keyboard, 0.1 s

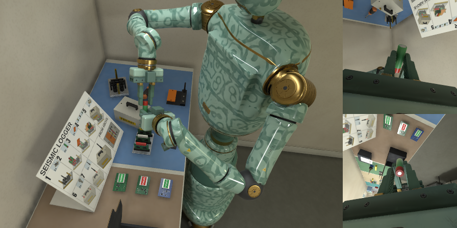R -63 646 622, -3 85 -53, 89 26 38, 27. L -61 674 596, -46 45 77, -89 -26 -38, 17. Base. Camera 1040, 4 75 66, 100 -5 0

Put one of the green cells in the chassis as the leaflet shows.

L> x6
